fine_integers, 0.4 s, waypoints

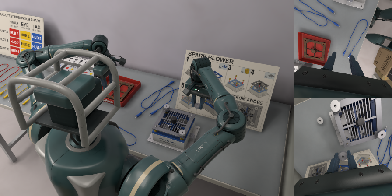R 550 -81 154, 1 2 -100, -14 99 2, 24. L 379 279 223, 1 0 -100, -98 -22 0, 42. Base. Camera -224 -486 968, 56 50 -66, 62 -78 -7
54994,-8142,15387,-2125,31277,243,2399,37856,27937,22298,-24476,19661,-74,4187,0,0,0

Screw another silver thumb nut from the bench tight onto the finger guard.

53483,-6264,15476,-8183,30259,155,1590,37833,27939,22323,-24455,19672,-101,4187,-13,-6,0
